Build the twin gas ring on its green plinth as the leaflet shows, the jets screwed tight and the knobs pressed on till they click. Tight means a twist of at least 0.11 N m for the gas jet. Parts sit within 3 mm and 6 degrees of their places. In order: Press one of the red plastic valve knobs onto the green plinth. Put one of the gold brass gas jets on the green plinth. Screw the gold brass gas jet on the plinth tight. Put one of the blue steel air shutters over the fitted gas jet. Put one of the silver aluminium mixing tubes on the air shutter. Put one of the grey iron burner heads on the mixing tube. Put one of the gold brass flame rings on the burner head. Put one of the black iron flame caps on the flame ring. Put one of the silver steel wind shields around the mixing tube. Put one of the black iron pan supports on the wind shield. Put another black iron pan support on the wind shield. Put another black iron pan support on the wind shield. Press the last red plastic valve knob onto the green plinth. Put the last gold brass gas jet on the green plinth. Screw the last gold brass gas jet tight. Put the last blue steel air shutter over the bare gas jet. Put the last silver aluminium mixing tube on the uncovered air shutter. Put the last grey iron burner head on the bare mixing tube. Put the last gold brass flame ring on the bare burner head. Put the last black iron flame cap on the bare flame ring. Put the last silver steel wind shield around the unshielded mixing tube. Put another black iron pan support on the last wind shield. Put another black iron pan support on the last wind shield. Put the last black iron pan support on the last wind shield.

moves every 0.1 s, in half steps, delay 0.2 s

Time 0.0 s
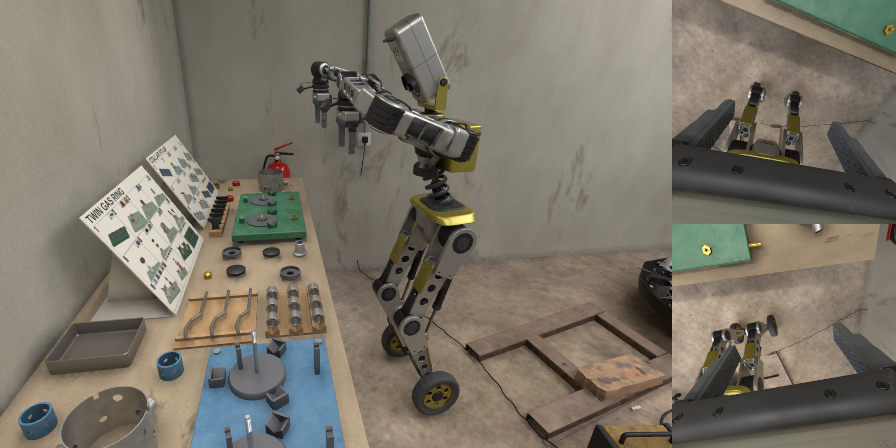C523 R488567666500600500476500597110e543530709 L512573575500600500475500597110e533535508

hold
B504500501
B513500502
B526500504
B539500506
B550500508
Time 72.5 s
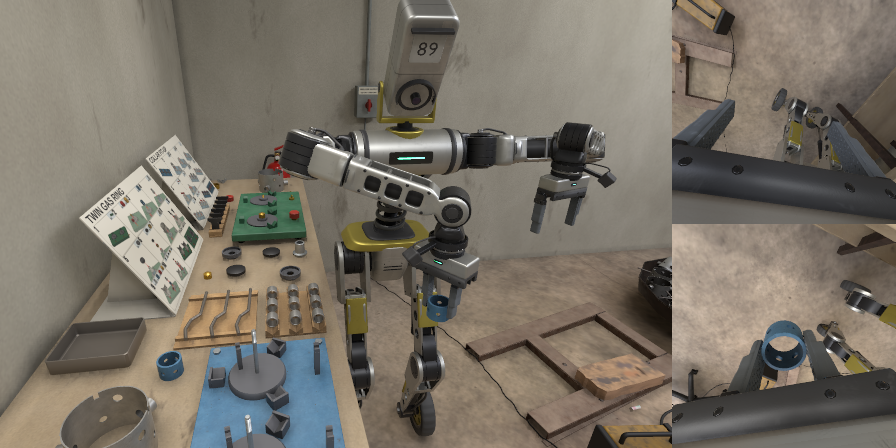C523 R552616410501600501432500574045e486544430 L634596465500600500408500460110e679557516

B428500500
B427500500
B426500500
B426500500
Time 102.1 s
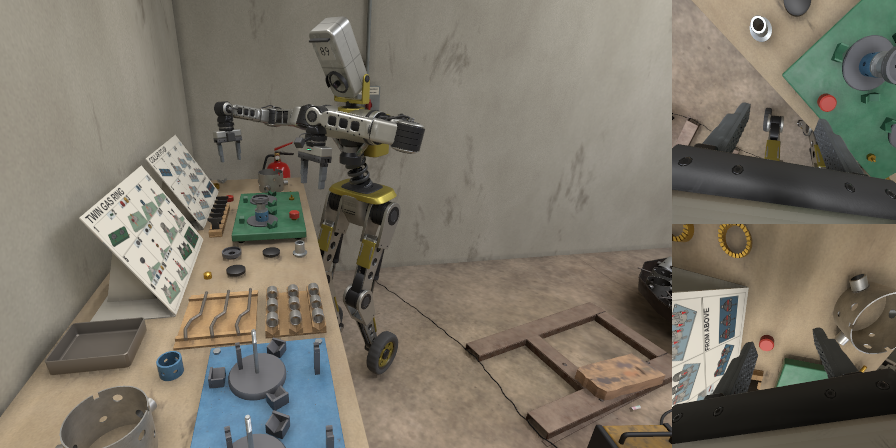C523 R387607668506600492584499555066e429568727 L487597548492599493430500572077e555552520

R441520551494562500500e507512504 L610488472506476494500e615502527
R439520550494562500500e504510501 L608490473507474493500
R439520550496560502500 L605492473507476493500
R436520547496560502500 L593498475507482496500
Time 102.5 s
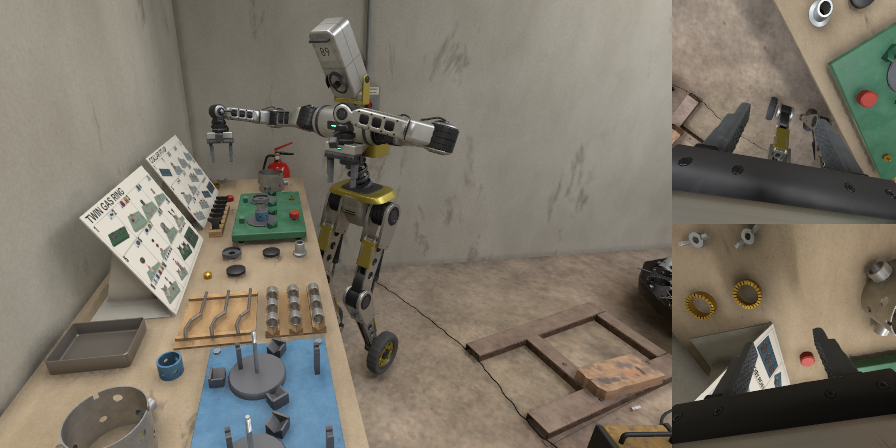C523 R375611680502599486599500511066e432570728 L510594541496600496418499558077e580553524

R432520543496562502500 L577504479504486498500
R420522535496560504500 L555512486503492497500
R410522522496554504500 L534518491500496497500
R413520487497536503500 L515514495
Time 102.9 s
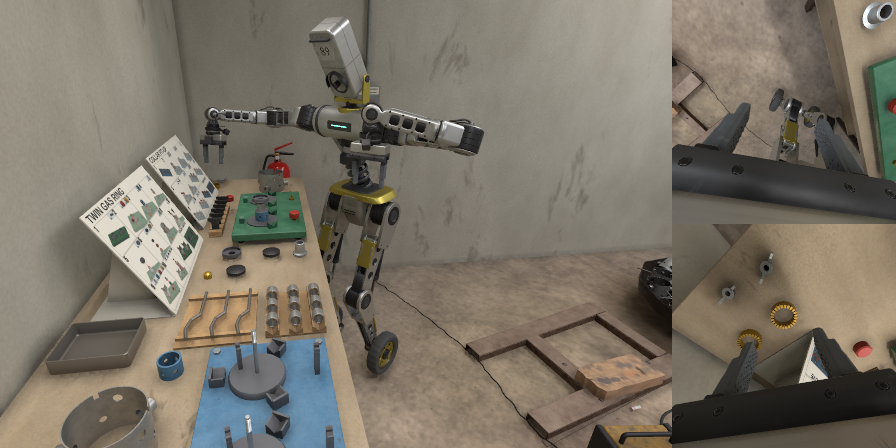C523 R361616690495598483594499465066e430569727 L530593536499600500411499545077e600556533

R425514448500516503500
R446520435
R463532443
R479536464 L500500500
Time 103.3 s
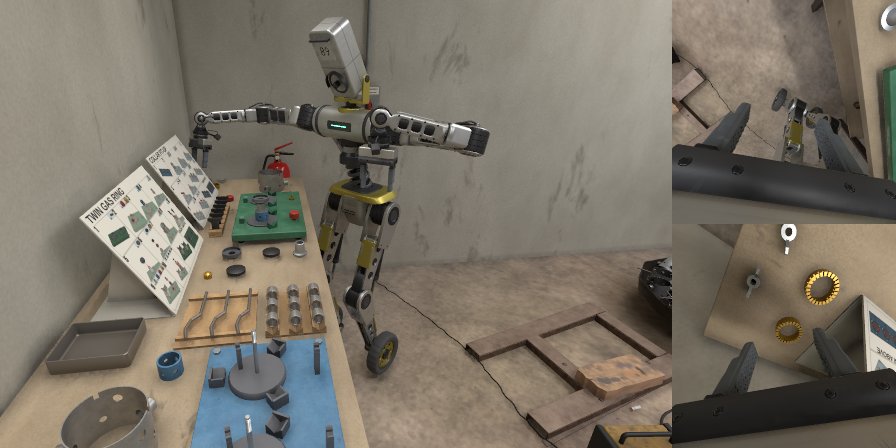C523 R343620689488598483580499441066e419562717 L534595535500600500410500544077e605558536

R491532480500500500500
R498520493
R500508497
hold
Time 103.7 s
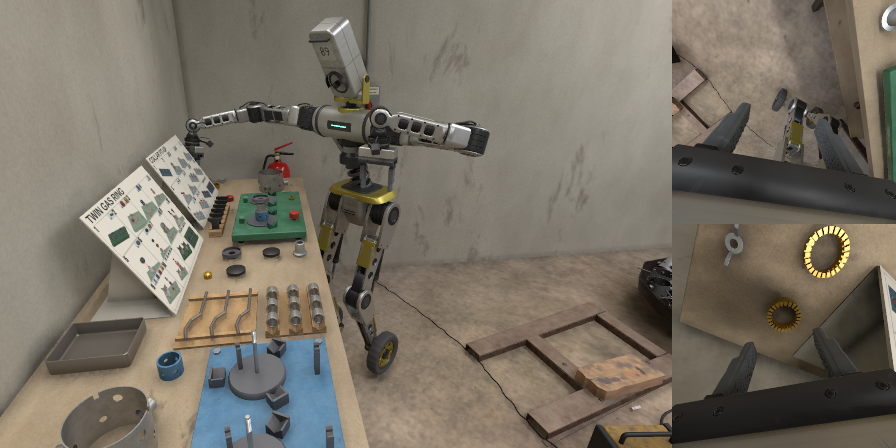C523 R338627680488598484580500440066e413560709 L534596535500600500410500544077e605558536

hold
R500512500
R501526499
R501538499
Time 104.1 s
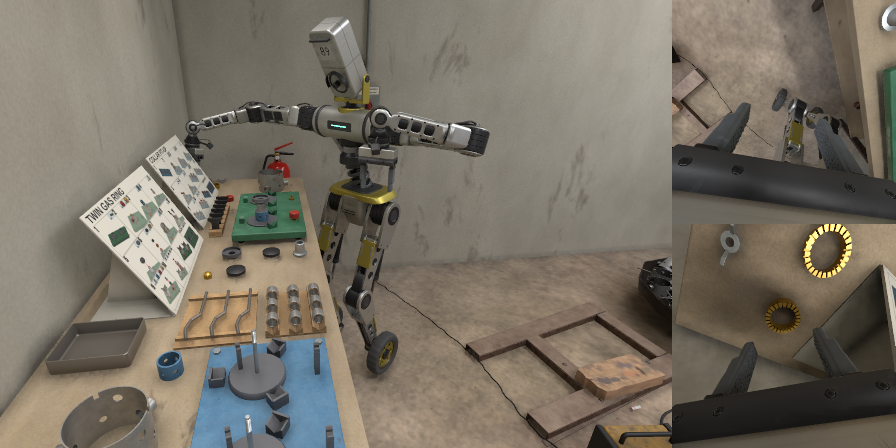C523 R338628680488598484580500440066e412560708 L534596535500600500410500544077e605558536

R501542499
R500538500
R500532500
R500524500
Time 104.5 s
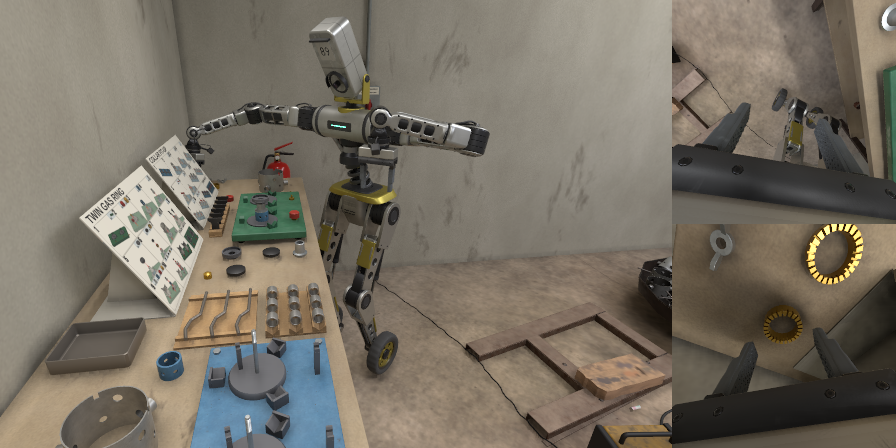C523 R338634680488598484580500440066e411561707 L534596535500600500410500544077e605558536

R500516500
R500508500
hold
hold
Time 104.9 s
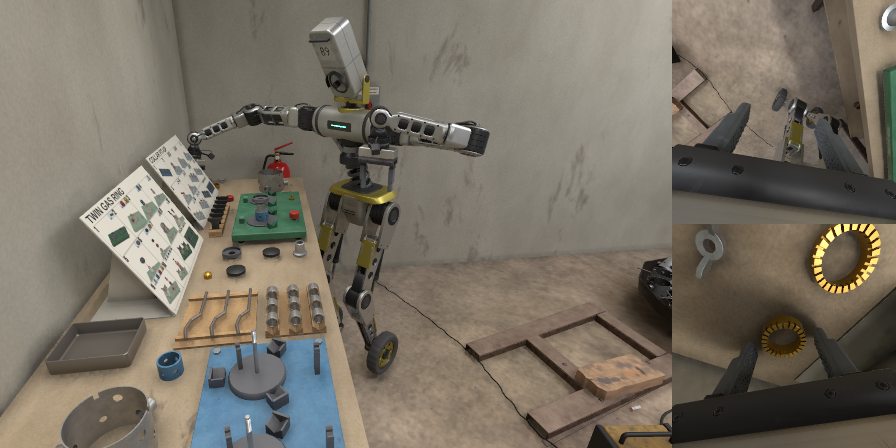C523 R338640680488598484580500440066e410562705 L534596535500600500410500544077e605558536

R501500499499500501460
R500500500499502501460
R500500500500502500460
R500500500500500500490
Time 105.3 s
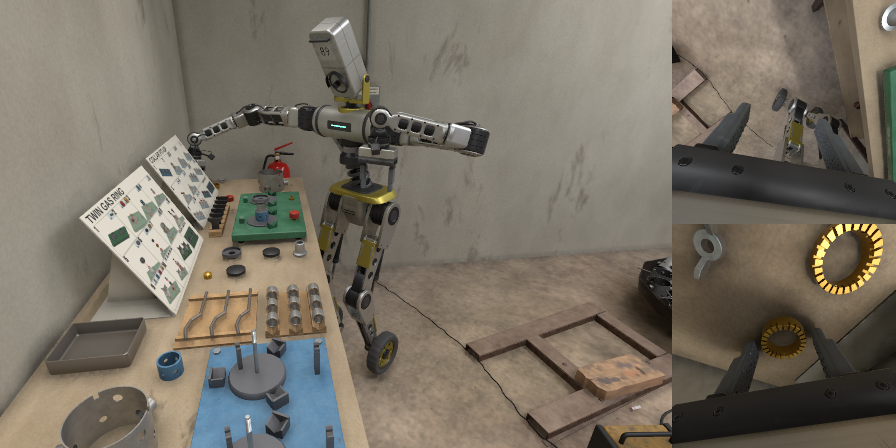C523 R338641680488598483580500440048e411562705 L534596535500600500410500544077e605558536

R500500500500500500490
R500500500500500500490
hold
hold
hold
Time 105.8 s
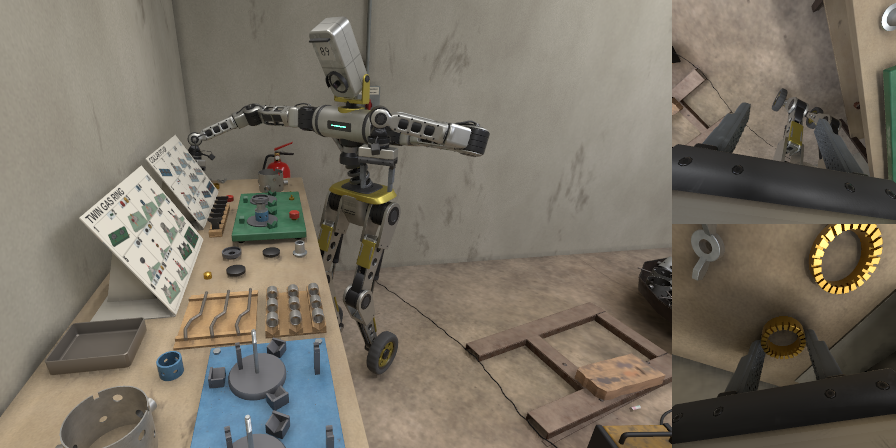C523 R338641680487598483580500440048e411562705 L534596535500600500410500544077e605558536

hold
R500484500
R500466500
R500440503
R504422507
R512408519
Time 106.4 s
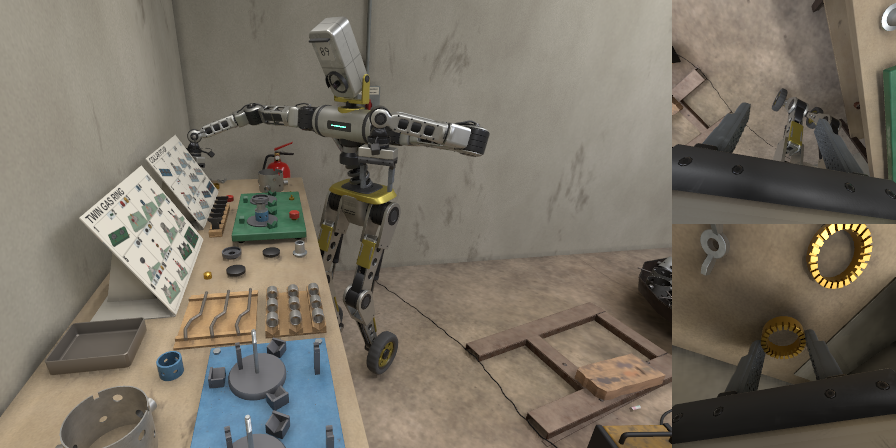C523 R338636680487598484580500440048e411561707 L534596535500600500410500544077e605558536

R522410535
R541434555
R561464563501496499500
R577482523501488499500e557538554
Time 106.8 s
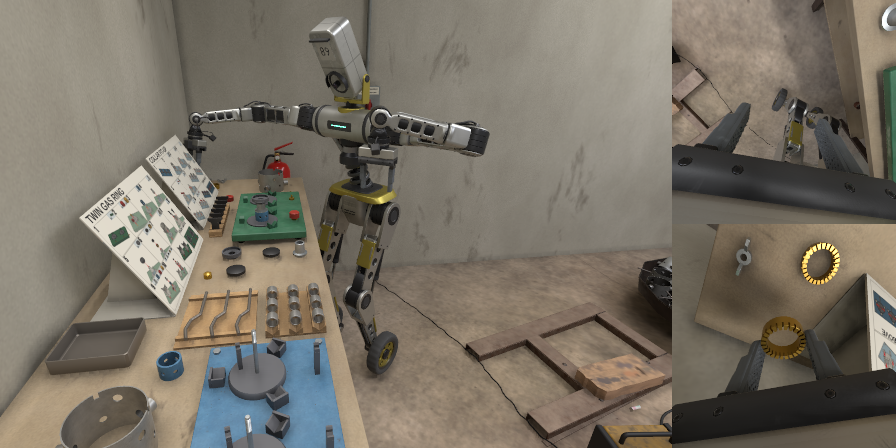C523 R341617685487598483580500440048e416561714 L534596535500600500410500544077e605558536

R586488471499480499500
R583490430499470499500
R575492414500462497500
R568492408500458497500
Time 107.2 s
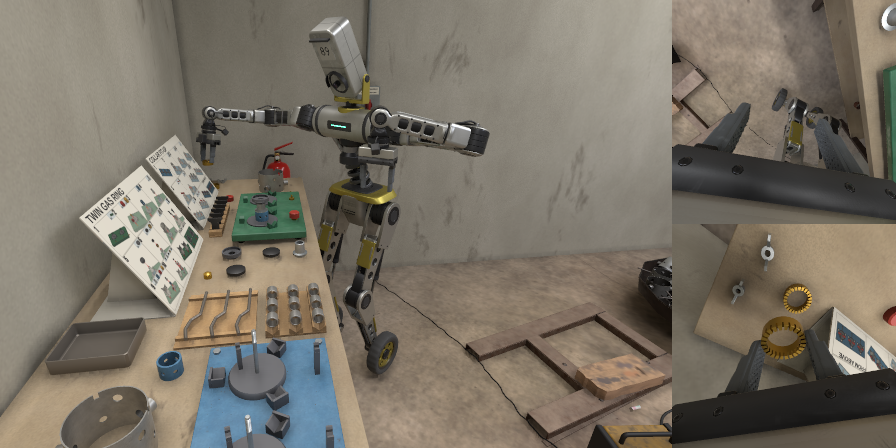C523 R358613687489598482586501448048e428568726 L534596535500600500410500544077e605558536

R564492403499454499500e486494489
R565492402499452499500e480494484
R562490402500452500500e471490475
R561490404500454500500
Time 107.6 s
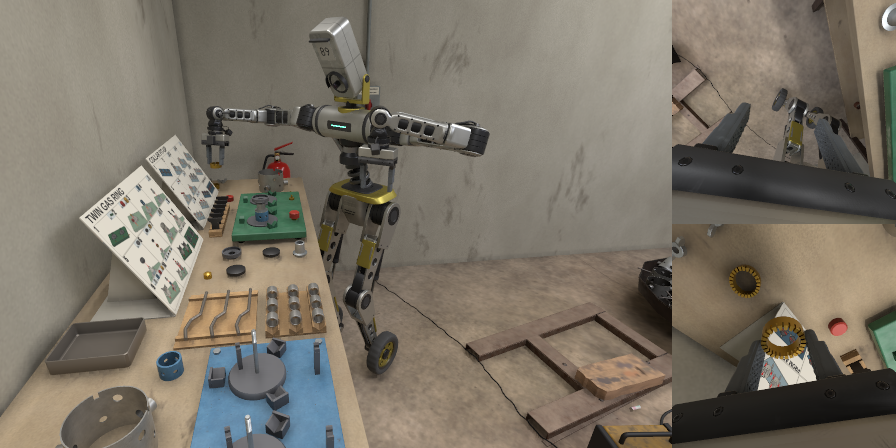C523 R372611667495598480597500478048e429567726 L534596535500600500410500544077e605558536

R562490405499454499500
R562490405499454499500
R560490405499454499500
R561490406499454499500
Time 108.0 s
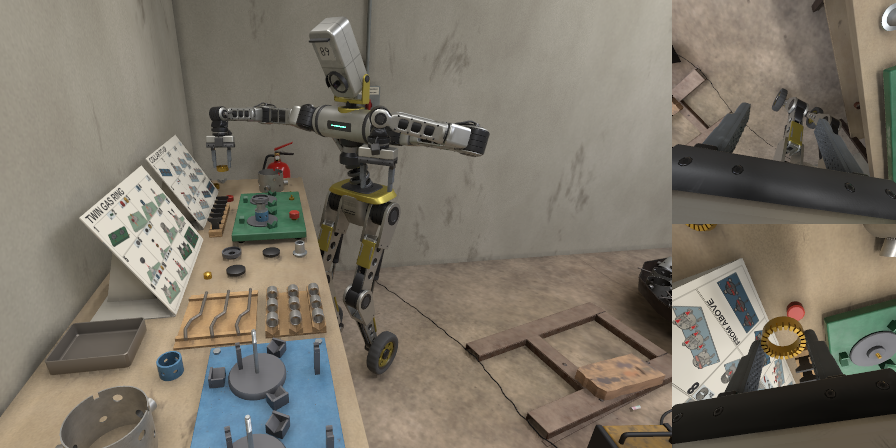C523 R384610649501598480600500508048e422564720 L534596535500600500410500544077e605558536

R561490406500454500500
R561490406500454500500
R561490406499454499500e461462419
R560490408499454499500e466458410
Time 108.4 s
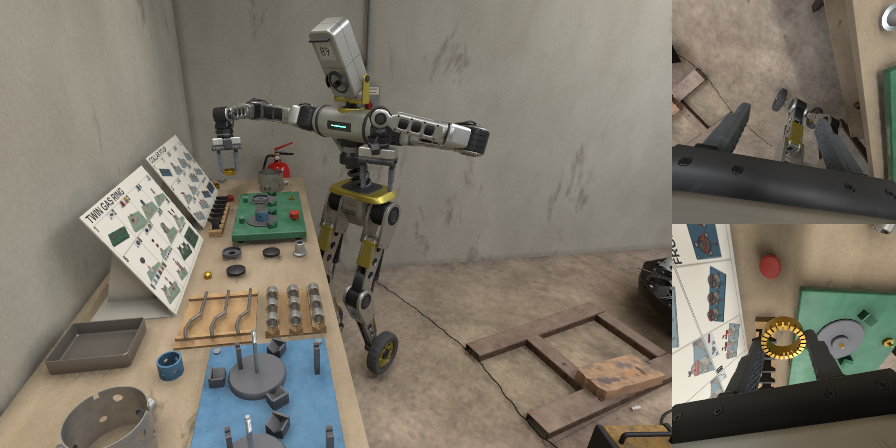C523 R398607626509598482589500545048e412557708 L534596535500600500410500544077e605558536

R557488408500456500500e470466403
R558488406500456500500e477470399
R560490408499454499500
R560490408497454500500
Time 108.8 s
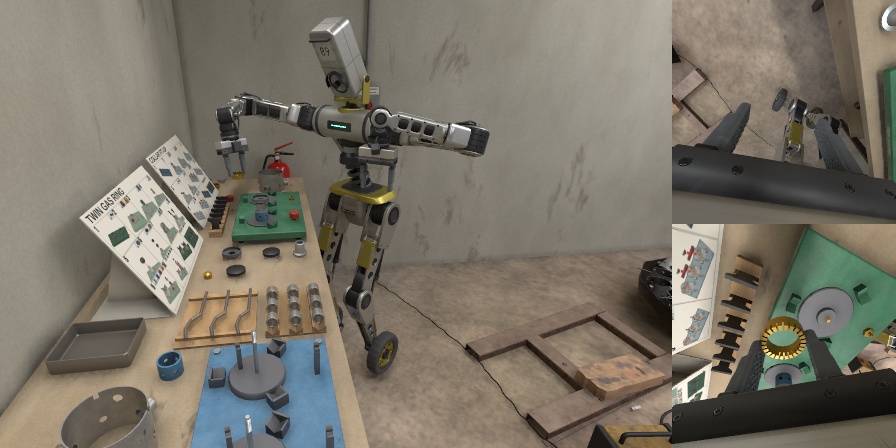C523 R411605606515598486569499572048e404549688 L534595535500600500410500544077e605558536

R560490408499454501500
R560492408500456500500
R558494409499458499500
R556496412499462499500e527492396
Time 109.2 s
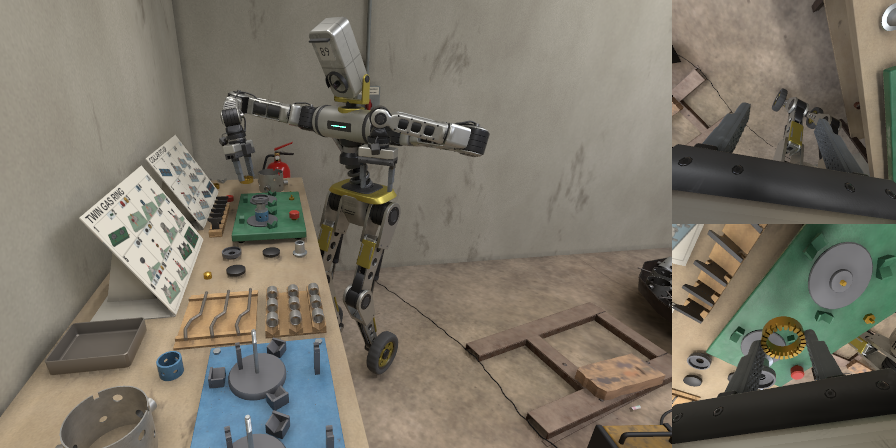C523 R424603586519598492540500592048e402545665 L534596535500600500410500544077e605558536

R551500417499470501500
R543508431499482501500
R534514447499490499500
R519518468499494499500
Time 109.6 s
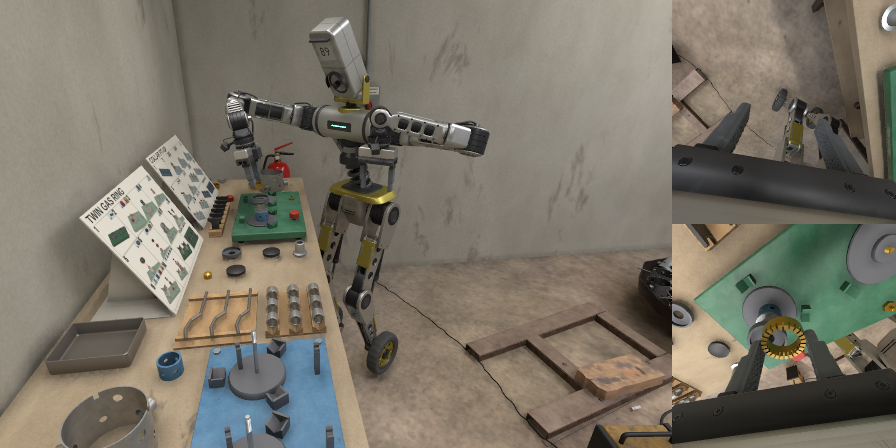C523 R436603567520598497516499599048e408544641 L534596535500600500410500544077e605558536

R507518487
R500512497
hold
R500500500
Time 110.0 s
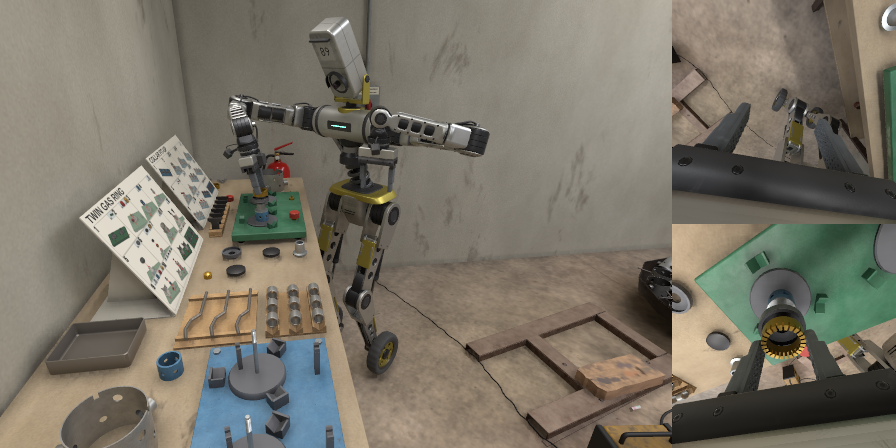C523 R439607561521598498512500599048e411546633 L534596535500600500410500544077e605558536

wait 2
R499500501
R497502503
R499506501
R500508500
R500510500
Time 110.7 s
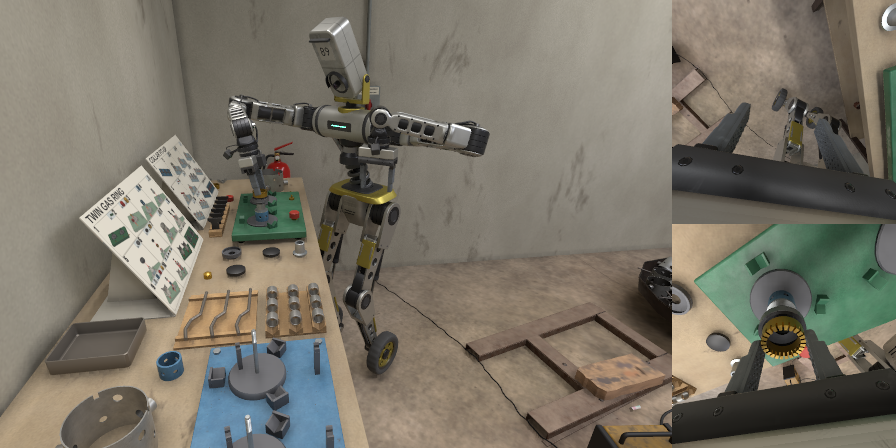C523 R439607562521598497512500599048e411547633 L534596535500600500410500544077e605558536

R500512500
R500512500
R500508500
hold
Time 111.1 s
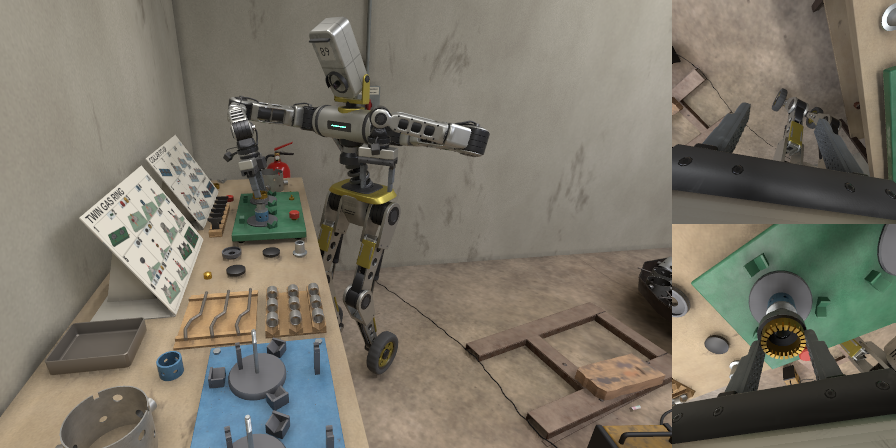C523 R439610562521598498512500599048e411548633 L534596535500600500410500544077e605558536

hold
R500504500500500500518
hold
hold
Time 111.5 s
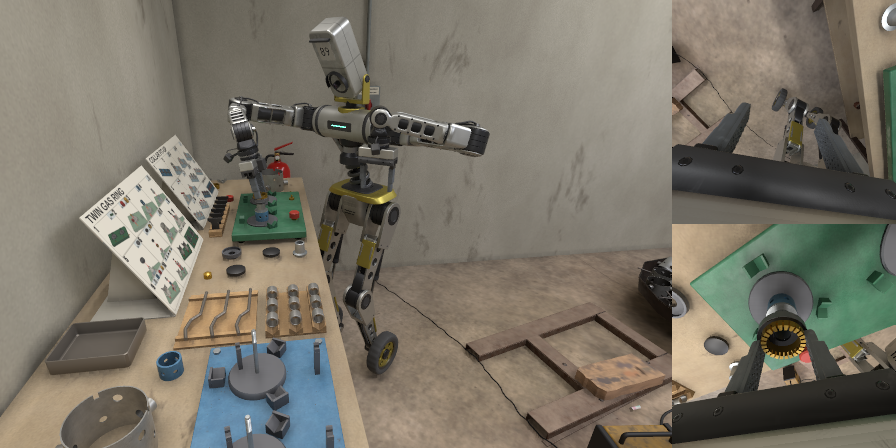C523 R439610562521598497512500599048e411548633 L534596535500600500410500544077e605558536

hold
R500490500 L491502497500498500494
R499474501 L477506495
R495462517501498501500 L457514490500498500500
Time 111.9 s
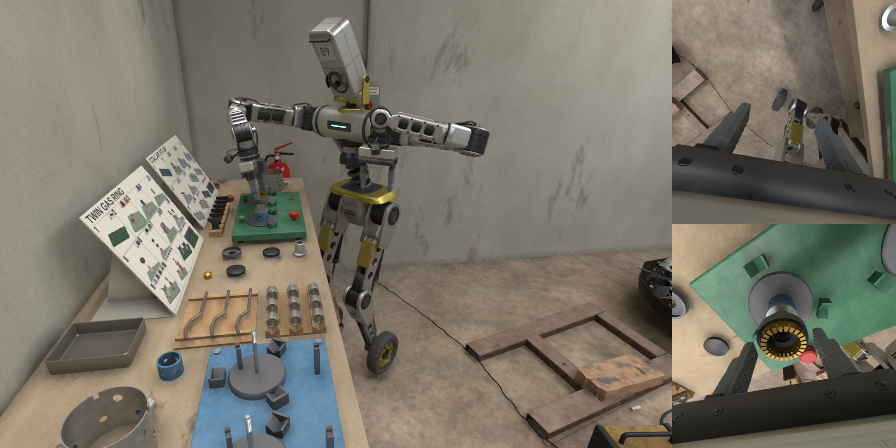C523 R439611562521598497512500599066e411548633 L534596535500600500410500544074e605558536

R487456546500492503500 L437520485500496500500
R479458574500486506500 L419522481500492500500
R474466597500480508500 L406526480500488500500
R473474607500478508500e476480593 L400528477500488500500e407496462
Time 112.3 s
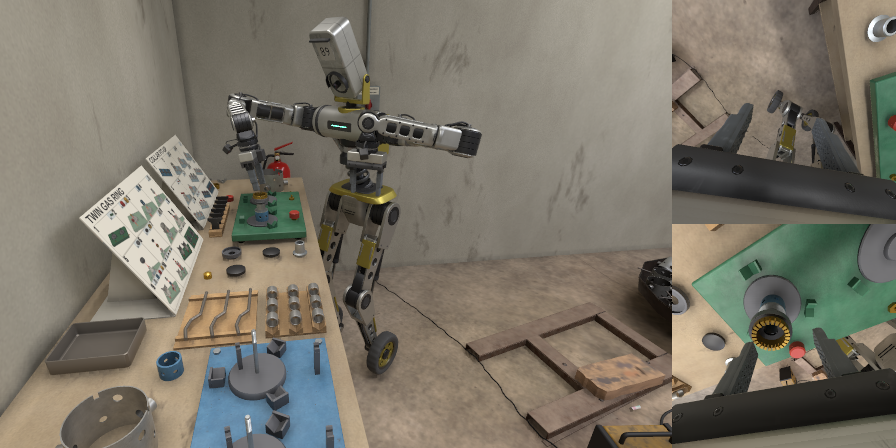C523 R438604566520598498510500600066e409545637 L526598533500600500409500542071e597557531

R470478610500476508500e480486600 L400530477499488501500e406496471
R469482611500476508500e486496602 L398528477499488501500
R471484613502476510500e492504605 L398530477499486501500
R471484613500476508500e500510608 L399530476499486501500
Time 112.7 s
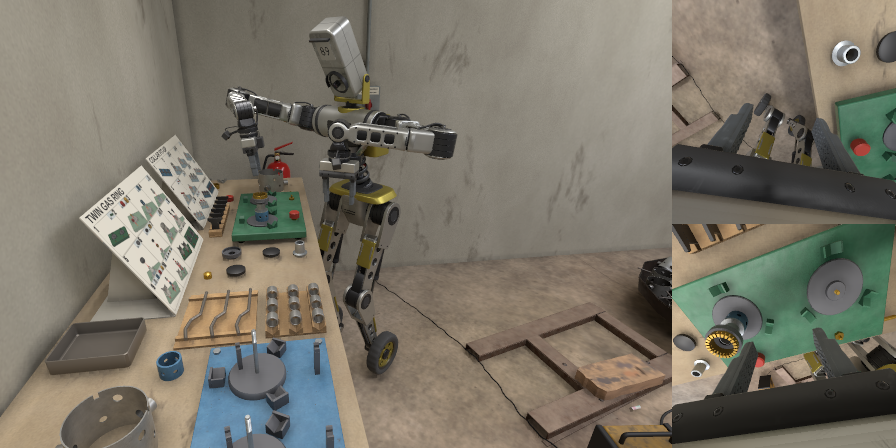C523 R431597591513599500492501600066e404541657 L503605528501600500406501533071e576557522

R470486610500474508500 L399530476500488503500
R470488610500474508500 L399530476500488503500
R470490607500476508500 L399534476499488501500
R473494598499480507500 L403538477499488501500
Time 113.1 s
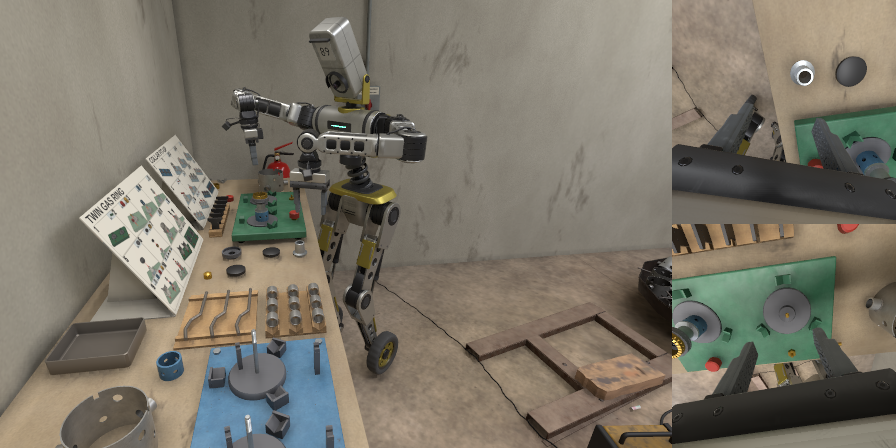C523 R425594614506600501474501596066e404543681 L481611523500600500403500524071e555558520

R477502586500484506500 L407540478499488501500
R483508564502488504500 L420542480499490501500
R488516541500494503500 L436542483499492501500
R494516521 L457540487
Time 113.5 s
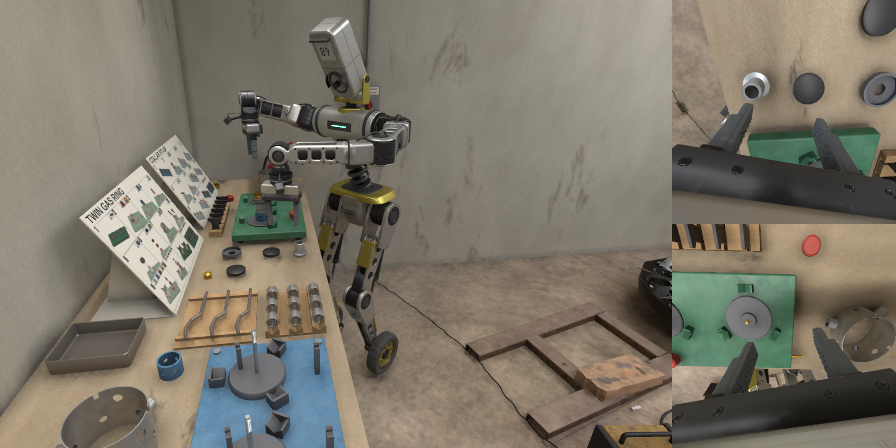C523 R420593634501600500461500592066e410552703 L460620518500600500401500515071e534562524

R497508509 L476532494499498501500
L490522496
L497510497
hold
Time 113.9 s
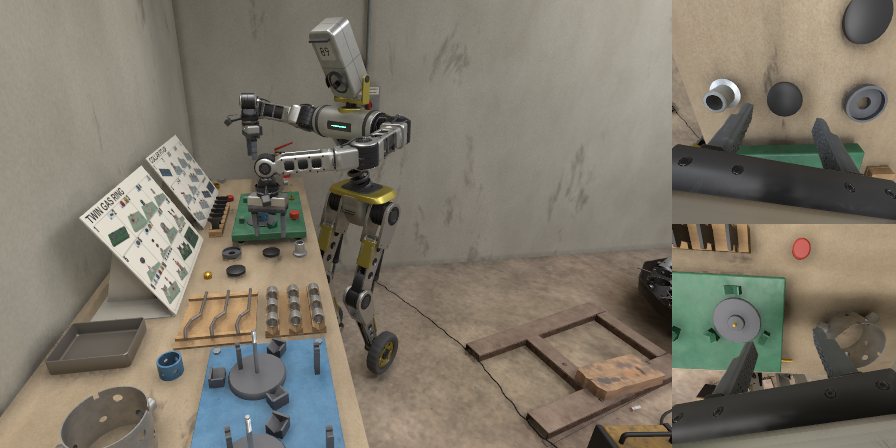C523 R419596638500600500459500591066e413556709 L453627517500600500401500512071e523566529

hold
L500512500
L500528500
L501542499
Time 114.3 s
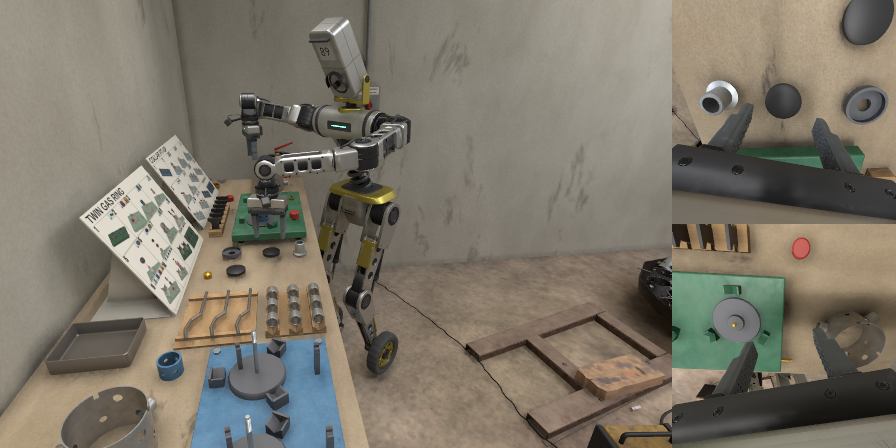C523 R419595638500600500459500591066e413556709 L452628516500600500401500512071e523567529

L501548499
L501544501
L500536500
L500526500
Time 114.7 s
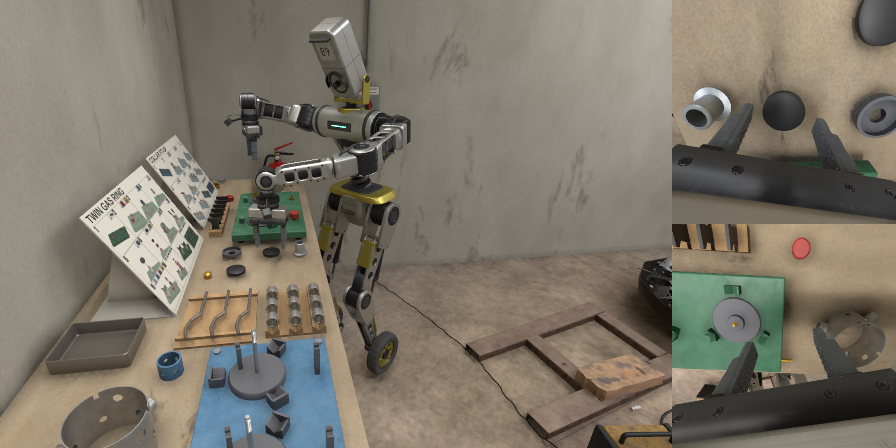C523 R419595638500600500459500591066e413556709 L453638516500600500401500512071e523571530

L500518500
L500508500
L500504500
hold
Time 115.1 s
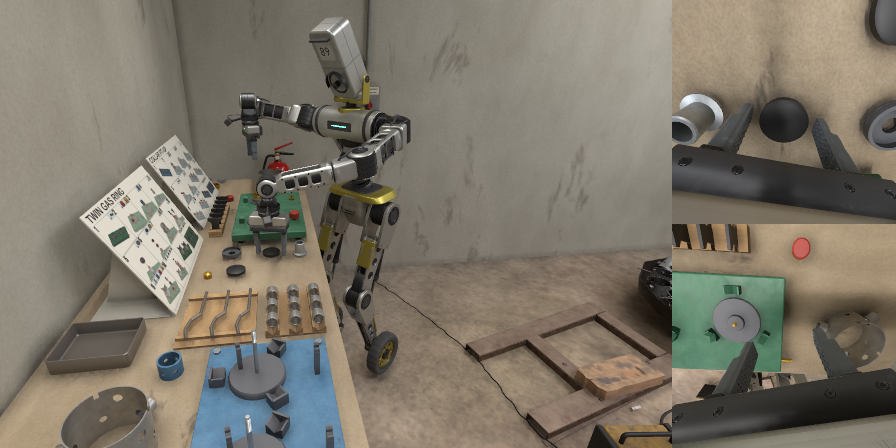C523 R419595638500600500459500591066e413555709 L452643516500600500401500512071e522574530

L500500500500500500460
L500500500500500500460
L500500500500500500460
L500500500500500500490
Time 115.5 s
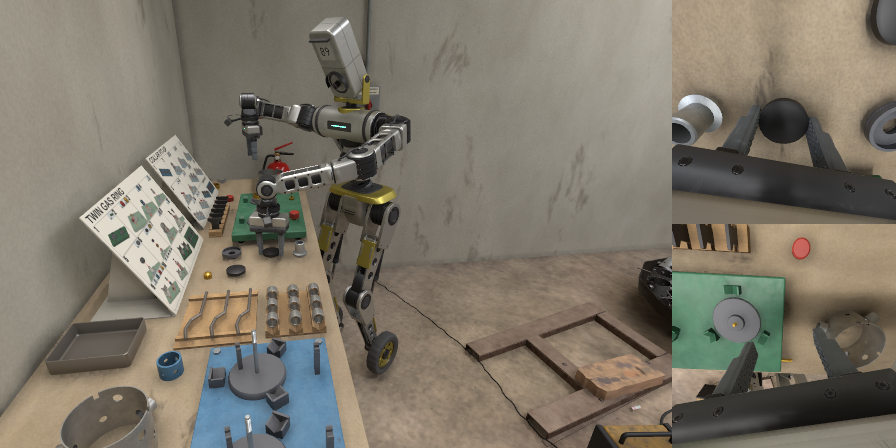C523 R419595638500600500459500591066e413556709 L452643516500600500401500512053e522574531

L500500500500500500490
L500500500500500500490
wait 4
L500486500
L500470500
L499446501
L497428506
L493414516
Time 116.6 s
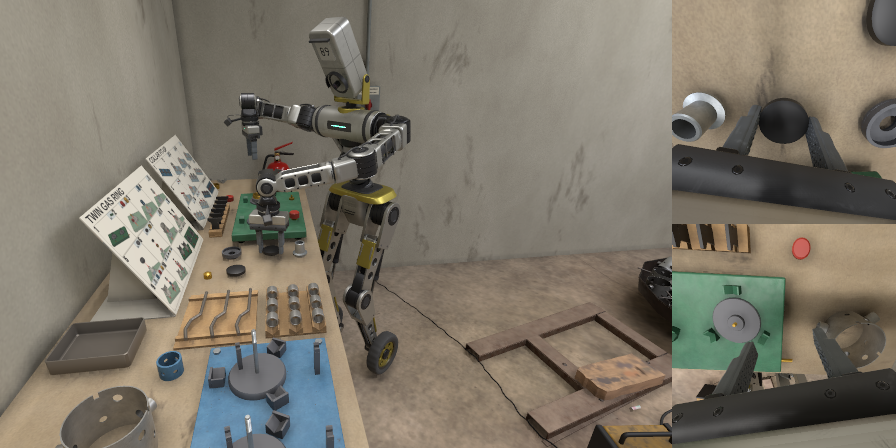C523 R419596638500600500459500591066e413556709 L453640516500600500401500512053e522573530

L492408529
L486414547
L482424563
L477438577
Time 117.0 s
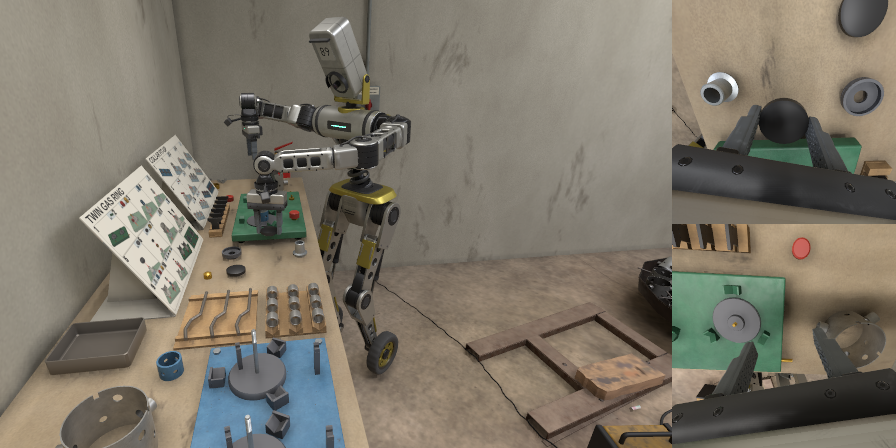C523 R419596638500600500459500591066e413556709 L451623520500600500401500512053e523565529

L473448584
L471460591
L471468591
L473474587
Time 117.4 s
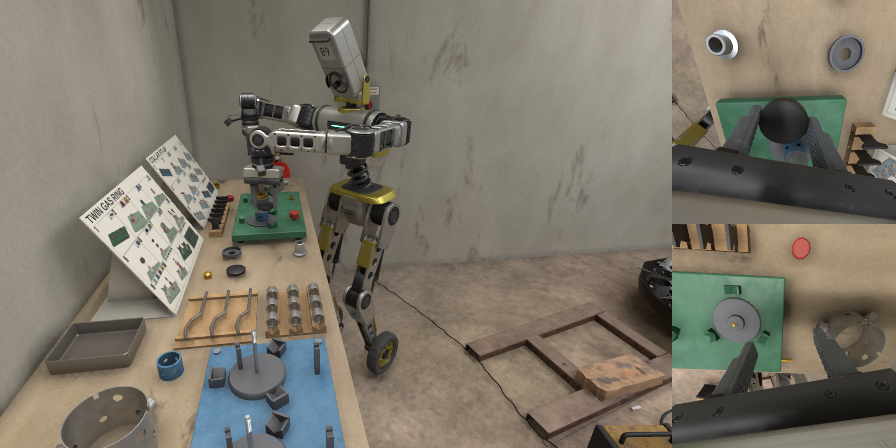C523 R419595638500600500459500591066e413555709 L447609535500600499401500512053e519558531

L474480583
L478494570
L484506551
L491514530
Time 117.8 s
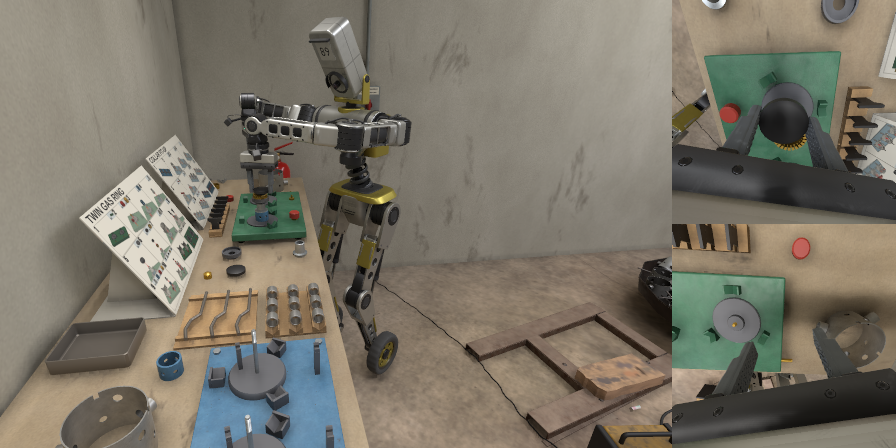C523 R419595638500600500459500591066e413555709 L441604554500600499401500512053e511555537

L496516513
L500510503
hold
hold
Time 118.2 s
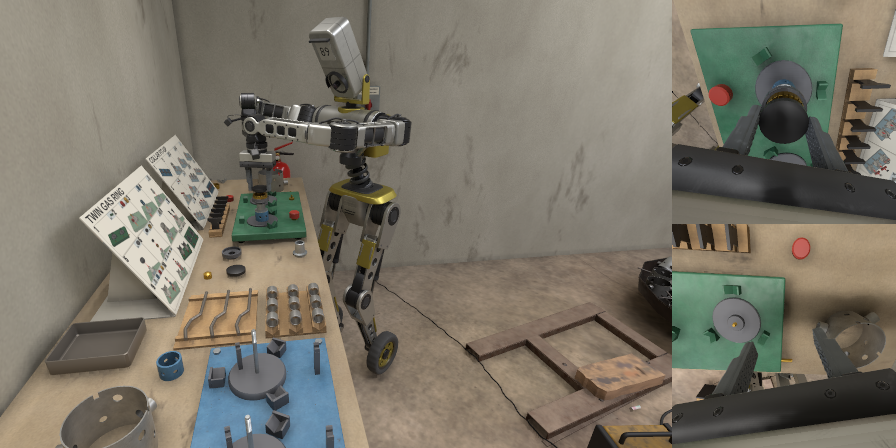C523 R419596638500600500459500591066e413555709 L439606561500600500401500512053e507556540

hold
L499500499
L498504496
L500508497
L500510500
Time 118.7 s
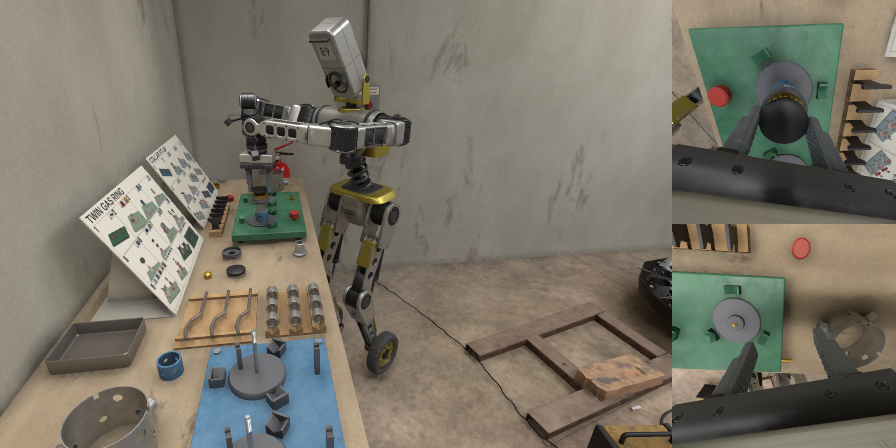C523 R419595638500600500459500591066e413556709 L439607561500600500401500512053e507556540

L500510500
L500512500
L500500500
hold
